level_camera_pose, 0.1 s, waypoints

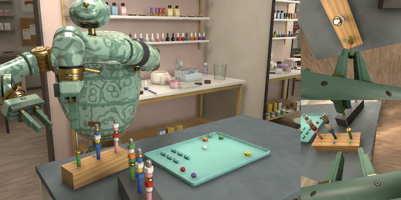R -320 268 810, 73 50 -46, -53 -1 -85, 30. L -204 237 738, 0 100 1, 13 1 -99, 13. Base. Camera 410, 0 23 97, 100 1 0
R420567452573550454447499415030 L449559435500600501513501401013 B500500500

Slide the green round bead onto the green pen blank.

R420567452574550454447499415030 L449562435501600501513501401000
